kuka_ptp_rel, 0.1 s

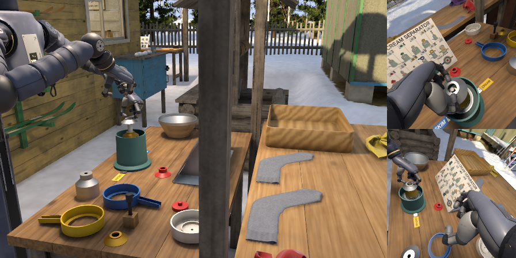R joints 49 57 -44 124 78 -69 29, 446 -141 373, -18 26 -95, 83 56 -1, 28, tips 16 17 106, 16 77 107, 6 43 74, -10 40 66, -22 39 59. L joints 35 58 -59 118 61 -47 25, 433 141 215, -17 -25 -95, -84 55 1, 18, tips 16 -23 107, 18 -68 108, 6 -45 63, -10 -43 56, -22 -42 51. Torso joints 811. Base. Camera 669 -1314 614, 3 96 -29, 100 -3 -1

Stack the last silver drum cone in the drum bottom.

R: PTP_REL {A1 -3.14, A2 2.57, A3 0.29, A4 -0.96, A5 0.39, A6 3.27, A7 -2.57}
L: PTP_REL {A1 0.02, A2 -0.01, A3 -0.01, A4 -0.05, A5 0.05, A6 0.01, A7 -0.05}
L: GRIP(2.8)
